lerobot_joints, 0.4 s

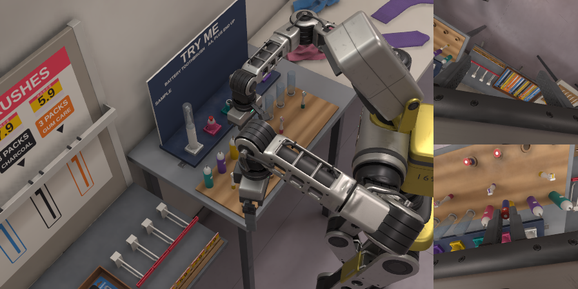R joints 89 31 -89 100 89 -91 91, 437 -94 169, 0 0 -100, 37 93 0, 13. L joints 11 138 16 100 143 -103 19, 292 341 476, 0 0 -100, 0 100 0, 110. Torso joints 425. Base. Camera 114 1000 1514, 23 -59 -77, -96 -27 -8
{"right_j1.pos": 89.0, "right_j2.pos": 30.7, "right_j3.pos": -88.9, "right_j4.pos": 99.9, "right_j5.pos": 89.3, "right_j6.pos": -90.6, "right_j7.pos": 90.7, "right_grip.pos": 12, "left_j1.pos": 10.9, "left_j2.pos": 137.8, "left_j3.pos": 15.7, "left_j4.pos": 99.7, "left_j5.pos": 143.2, "left_j6.pos": -103.4, "left_j7.pos": 18.7, "left_grip.pos": 100, "t1.pos": 424.7, "forward.pos": 0.0, "left.pos": 0.0, "turn_left.pos": 0.0}

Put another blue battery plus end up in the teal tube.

{"right_j1.pos": 89.9, "right_j2.pos": 39.0, "right_j3.pos": -88.4, "right_j4.pos": 92.1, "right_j5.pos": 89.9, "right_j6.pos": -91.5, "right_j7.pos": 74.7, "right_grip.pos": 9, "left_j1.pos": 11.1, "left_j2.pos": 137.6, "left_j3.pos": 15.5, "left_j4.pos": 100.3, "left_j5.pos": 143.0, "left_j6.pos": -103.0, "left_j7.pos": 18.9, "left_grip.pos": 100, "t1.pos": 427.5, "forward.pos": 0.0, "left.pos": 0.0, "turn_left.pos": 0.0}
